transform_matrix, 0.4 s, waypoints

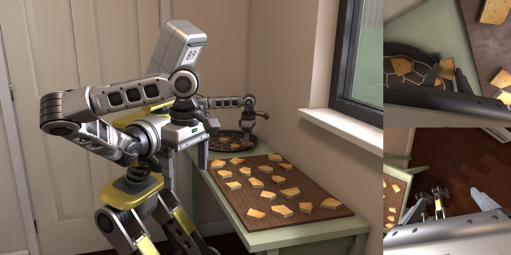R 358 -345 317, 0 0 -100, -13 -99 0, 110. L 147 571 58, 0 0 -100, 15 -99 0, 40. Base. Camera 729 -940 650, -49 82 -31, 86 51 -2
right matrix: 0.992 -0.126 -0.003 0.358 -0.126 -0.992 0.003 -0.345 -0.003 -0.003 -1.000 0.317; gripper: 0.110
left matrix: 0.989 0.148 0.005 0.147 0.148 -0.989 0.000 0.571 0.005 0.001 -1.000 0.058; gripper: 0.040
base: 0.000 0.000 0.000

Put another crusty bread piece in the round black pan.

right matrix: 0.994 -0.110 0.001 0.358 -0.110 -0.994 0.005 -0.345 0.000 -0.006 -1.000 0.317
left matrix: 0.701 0.713 -0.003 0.117 0.713 -0.701 0.005 0.611 0.001 -0.006 -1.000 0.047; gripper: 0.038
